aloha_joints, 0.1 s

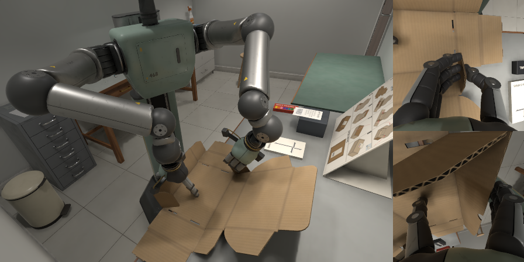R joints 100 34 -116 102 -67 23 -48, 450 -150 815, -29 15 -94, -87 -44 20, 126, tips 0 -74 146, 23 74 146, 0 74 147, -23 74 147. L joints 105 0 -133 66 -66 59 85, 510 47 851, -50 -7 -86, -36 92 13, 0, tips 0 14 143, 23 -2 146, 0 -1 144, -23 0 145. Torso joints 658. Base. Camera 938 -311 1388, -72 38 -58, 51 85 -9
[1.834, 0.004, -2.322, 1.154, -1.158, 1.034, 1.479, 0.00, 0.000, 0.014, 0.143, 0.023, -0.002, 0.146, 0.000, -0.001, 0.144, -0.023, 0.000, 0.145, 1.752, 0.598, -2.028, 1.782, -1.170, 0.405, -0.842, 1.00, 0.000, -0.074, 0.146, 0.023, 0.074, 0.146, 0.000, 0.074, 0.147, -0.023, 0.074, 0.147, 0.658, 0.000, 0.000, 0.000]

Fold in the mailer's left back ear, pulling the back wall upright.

[1.868, 0.073, -2.187, 1.358, -1.172, 0.763, 1.643, 0.00, 0.000, -0.007, 0.133, 0.023, 0.012, 0.138, 0.000, 0.005, 0.141, -0.023, 0.011, 0.140, 1.737, 0.560, -2.045, 1.731, -1.191, 0.444, -0.859, 1.00, 0.000, -0.072, 0.146, 0.023, 0.074, 0.146, 0.000, 0.074, 0.147, -0.023, 0.074, 0.147, 0.657, 0.000, 0.000, 0.000]
